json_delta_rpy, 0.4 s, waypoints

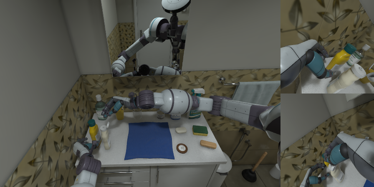R 763 19 271, 24 82 -52, 96 -27 2, 0, tips 21 49 153, 30 65 154, 6 63 154. L 802 131 99, 46 -70 -55, -84 -55 0, 57, tips 21 -18 154, 30 -96 155, 6 -95 155. Camera 170 313 831, 59 -58 -56, -71 -70 -3

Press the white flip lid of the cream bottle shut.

{"right": {"position": {"x": -33.1, "y": -25.7, "z": -44.5}, "rotation": {"roll": -2.9, "pitch": 1.2, "yaw": 0.3}, "thumb": {"thumb_x": 0.3, "thumb_y": 2.6, "thumb_z": -0.7}, "index": {"index_x": -0.6, "index_y": -2.4, "index_z": -0.9}, "middle": {"middle_x": 0.5, "middle_y": 0.7, "middle_z": -0.6}}, "left": {"position": {"x": -72.7, "y": -16.2, "z": 3.7}, "rotation": {"roll": 0.2, "pitch": -0.2, "yaw": 8.9}, "grip": 0.53, "thumb": {"thumb_x": 0.0, "thumb_y": 2.0, "thumb_z": 0.0}, "index": {"index_x": -0.2, "index_y": -3.4, "index_z": -0.3}, "middle": {"middle_x": 0.0, "middle_y": -5.0, "middle_z": 0.0}}}
